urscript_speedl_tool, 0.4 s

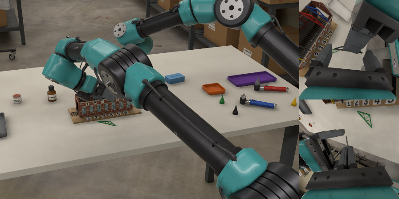R -117 648 1359, -46 80 -39, 77 58 28, 1. L -138 656 1347, 76 59 27, 53 -33 -78, 86. Camera 784, 1 45 90, 100 -1 0

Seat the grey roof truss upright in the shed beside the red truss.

speedl(in_tool([0.113, 0.028, -0.034, -0.65, 0.26, -0.05]), a=5) # right
rq_move(255) # right
speedl(in_tool([-0.041, 0.005, -0.138, 0.13, -0.01, -0.94]), a=5) # left
rq_move(49) # left
